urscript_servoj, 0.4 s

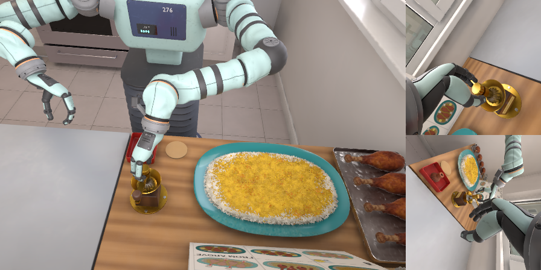R joints 49 72 -28 120 103 -69 -15, 492 -204 217, 44 -5 -90, 18 98 4, 35, tips 13 16 104, 18 63 106, 4 63 105. L joints 92 41 -80 91 79 -72 81, 585 28 152, -1 0 -100, -95 30 1, 34, tips 13 -16 105, 18 -63 106, 3 -63 105. Torso joints 234. Base. Camera 968 152 728, -66 3 -75, -4 100 7
servoj([0.8554, 1.2617, -0.4859, 2.0960, 1.8010, -1.2066, -0.2691]) # right
rq_move(145) # right
set_thumb([0.013, 0.016, 0.104]) # right
set_index([0.018, 0.063, 0.106]) # right
set_middle([0.004, 0.063, 0.105]) # right
servoj([1.6040, 0.7231, -1.3916, 1.5881, 1.3833, -1.2495, 1.4197]) # left
rq_move(146) # left
set_thumb([0.013, -0.016, 0.105]) # left
set_index([0.018, -0.063, 0.106]) # left
set_middle([0.003, -0.063, 0.105]) # left
set_torso([0.234])
set_base([0.000, 0.000, 0.0000])

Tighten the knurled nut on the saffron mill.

servoj([0.8549, 1.2625, -0.4851, 2.0967, 1.8013, -1.2061, -0.2692]) # right
set_index([0.018, 0.063, 0.105]) # right
servoj([1.6220, 0.7058, -1.4080, 1.5951, 1.3657, -1.3202, 1.5677]) # left
rq_move(145) # left
set_thumb([0.013, -0.015, 0.104]) # left
set_index([0.018, -0.064, 0.106]) # left
set_base([0.000, 0.000, 0.0002])
